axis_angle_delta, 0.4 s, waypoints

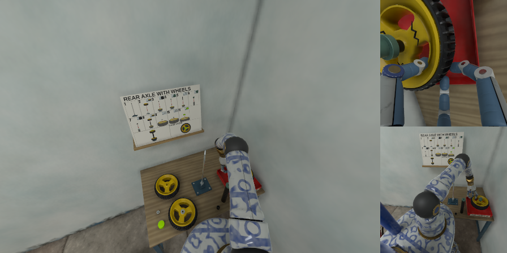R 592 -126 711, -15 -34 -93, 36 86 -37, 32, tips 0 -34 147, 16 11 144, -15 11 144. Base. Camera 26 151 1573, 78 0 -63, 0 -100 0

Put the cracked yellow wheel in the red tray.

position: -0.3 0.0 -2.2; rotation: -1.00 -0.04 0.06 0.5; gripper: 1.7; thumb: 0.0 2.1 -0.8; index: -0.3 -1.5 -0.5; middle: 0.2 -1.4 -0.4
base: 0.0 0.0 0.0
